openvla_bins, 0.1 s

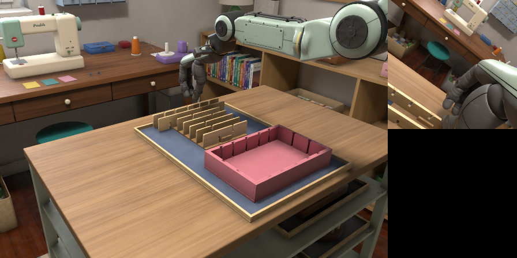R -3 -108 1085, -5 87 49, -59 -42 69, 9, tips 20 42 148, 31 70 150, 8 70 150, -14 48 80. Base. Camera 1330, 2 -90 -44

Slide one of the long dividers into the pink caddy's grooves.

128 134 131 128 128 128 22 128 128 128 128 128 128 128 128 128 128 128 128 128 128 128
